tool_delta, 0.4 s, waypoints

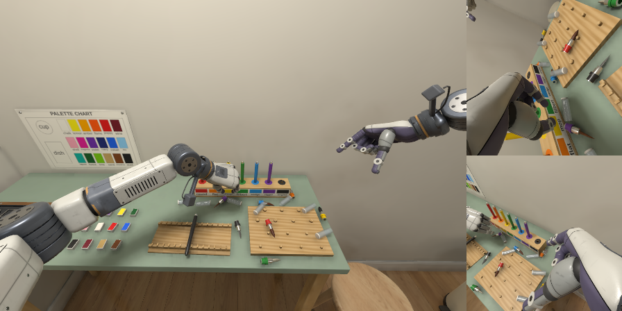R 336 298 445, -56 79 -25, -30 9 95, 72, tips 15 -12 123, 15 106 124, 6 44 74, -10 40 66, -21 39 60. L -18 466 496, 3 89 45, -100 3 1, 11, tips 15 -28 125, 15 -65 126, 6 -43 74, -10 -40 66, -22 -39 60. Base. Camera 559, 0 55 84, 100 0 0

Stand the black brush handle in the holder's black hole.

R500500500500500500499t500500500i500500500m500500501r500500500l500500500 L549554473499553501499t500500500i500500500m500500500r500500500l500500500 B500500500
